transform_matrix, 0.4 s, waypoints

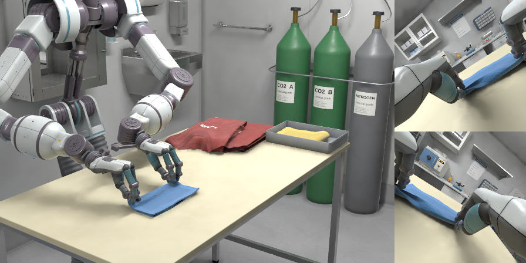R 738 -499 35, 53 -1 -85, 85 0 53, 0, tips 22 44 154, 31 63 155, 6 63 154. L 736 -297 35, 54 -1 -84, -84 1 -54, 0, tips 22 -45 154, 29 -67 156, 6 -62 154. Base. Camera 1875 -1728 764, -56 78 -29, 81 58 0
right matrix: 0.005 0.846 0.533 0.738 1.000 -0.002 -0.006 -0.499 -0.004 0.533 -0.846 0.035; gripper: 0.000; thumb: 0.022 0.044 0.154; index: 0.031 0.063 0.155; middle: 0.006 0.063 0.154
left matrix: -0.012 -0.842 0.539 0.736 -1.000 0.011 -0.006 -0.297 0.000 -0.539 -0.842 0.035; gripper: 0.000; thumb: 0.022 -0.045 0.154; index: 0.029 -0.067 0.156; middle: 0.006 -0.062 0.154
base: 0.000 0.000 0.000

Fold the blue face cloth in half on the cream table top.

right matrix: 0.005 0.846 0.533 0.742 1.000 -0.002 -0.006 -0.500 -0.004 0.533 -0.846 0.036; gripper: 0.010; thumb: 0.022 0.040 0.153; index: 0.030 0.077 0.156; middle: 0.006 0.075 0.154
left matrix: -0.013 -0.842 0.539 0.740 -1.000 0.011 -0.006 -0.297 0.000 -0.539 -0.842 0.037; gripper: 0.012; thumb: 0.022 -0.039 0.153; index: 0.030 -0.076 0.155; middle: 0.006 -0.078 0.154
